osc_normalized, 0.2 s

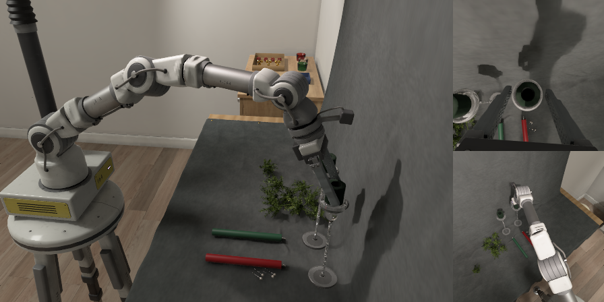R 768 -161 273, 47 -10 -87, -21 -98 0, 62. Camera 625 -811 729, -12 86 -50, 99 14 -1

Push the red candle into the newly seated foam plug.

[-0.056, 0.015, 0.071, 0.000, 0.000, 0.000, -0.56]
